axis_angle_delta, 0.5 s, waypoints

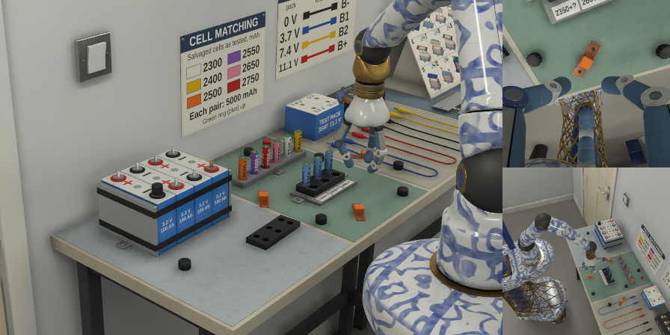R 420 -254 123, 0 0 -100, -79 -61 0, 39, tips 0 -27 147, 24 14 147, -24 14 147. Base. Camera -322 1180 853, 53 -73 -43, -81 -59 2

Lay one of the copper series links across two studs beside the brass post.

position: 0.1 -0.2 -7.0; rotation: 0.10 0.07 -0.99 0.6; gripper: 3.9; thumb: 0.0 0.0 0.0; index: 0.0 0.0 0.0; middle: 0.0 0.0 0.0
